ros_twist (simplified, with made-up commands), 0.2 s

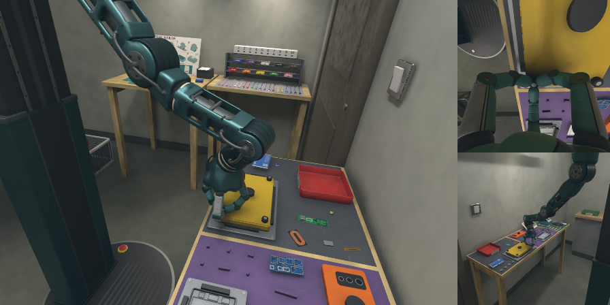R 479 -73 870, 0 1 -100, 88 -48 0, 11, tips 0 -13 135, 12 7 136, -12 7 136. Base. Camera 585 -542 1305, -18 86 -48, 97 24 6

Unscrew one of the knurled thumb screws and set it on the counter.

twist: {linear: {x: 0.000, y: 0.000, z: 0.000}, angular: {x: 0.01, y: 0.02, z: 2.09}}
gripper: {position: 0.000}
thumb: {thumb_x: 0.000, thumb_y: 0.000, thumb_z: 0.000}
index: {index_x: 0.000, index_y: 0.000, index_z: 0.000}
middle: {middle_x: 0.000, middle_y: 0.000, middle_z: 0.000}
cmd_vel: {linear: {x: 0.000, y: 0.000}, angular: {z: 0.00}}
